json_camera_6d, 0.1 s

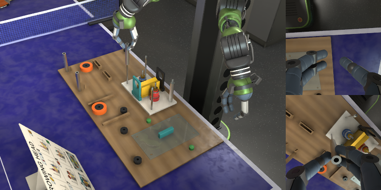R -69 -205 1253, 3 75 66, 98 11 -17, 5, tips 0 -11 145, 12 11 146, -12 12 146. L 305 59 1033, -2 75 66, 41 61 -68, 22, tips 0 20 145, 12 -19 147, -12 -19 147. Base. Camera 901, 2 -75 -66
{"right": {"position": [-0.069, -0.205, 1.253], "rotation": [0.197, -0.653, 0.731, 0.980, 0.105, -0.170], "gripper": 0.005, "thumb": [0.000, -0.011, 0.145], "index": [0.012, 0.011, 0.146], "middle": [-0.012, 0.012, 0.146]}, "left": {"position": [0.305, 0.059, 1.033], "rotation": [0.914, -0.253, 0.318, 0.406, 0.610, -0.681], "gripper": 0.022, "thumb": [0.000, 0.020, 0.145], "index": [0.012, -0.019, 0.147], "middle": [-0.012, -0.019, 0.147]}, "base": [0.000, 0.000, 0.000]}

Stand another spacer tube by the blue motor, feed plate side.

{"right": {"position": [-0.069, -0.198, 1.260], "rotation": [0.197, -0.654, 0.730, 0.980, 0.105, -0.171], "gripper": 0.000, "thumb": [0.000, -0.002, 0.142], "index": [0.012, 0.001, 0.142], "middle": [-0.012, 0.003, 0.142]}, "left": {"position": [0.305, 0.059, 1.033], "rotation": [0.914, -0.253, 0.318, 0.406, 0.610, -0.680], "gripper": 0.022, "thumb": [0.000, 0.020, 0.145], "index": [0.012, -0.019, 0.146], "middle": [-0.012, -0.019, 0.147]}, "base": [0.000, 0.000, 0.000]}
